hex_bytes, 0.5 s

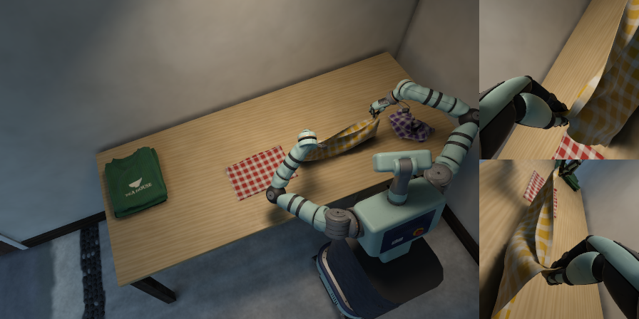R 532 1376 1023, 0 100 4, -100 0 7, 0, tips 13 36 105, 19 41 105, 4 38 105. L 190 1375 885, 0 100 5, -5 5 -100, 0, tips 7 -37 104, 18 -38 104, 2 -42 107. Base. Camera 2394, -8 86 50, 100 9 0

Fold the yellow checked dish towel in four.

7F26C36E6800800800FFF8008008008008008008008008008478766E4800800800FFF800800800800800800800800800800800800
